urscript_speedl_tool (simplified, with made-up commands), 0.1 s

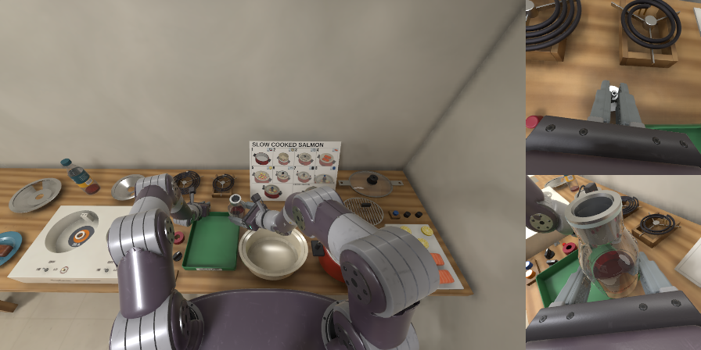R -96 727 443, -75 46 48, 54 1 84, 69. L -273 858 562, 9 71 70, 99 0 -14, 14. Base. Head 0 49. Camera 891, 0 75 66, 100 0 0

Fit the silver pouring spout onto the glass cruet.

right: speedl(in_tool([0.000, 0.000, 0.000, 0.00, 0.00, 0.00]), a=5)
right: rq_move(96)
left: speedl(in_tool([0.028, 0.000, -0.028, 0.00, 0.00, 0.00]), a=5)
left: rq_move(229)
set_base([0.000, 0.000, 0.00])
set_head([0.00, 0.00])
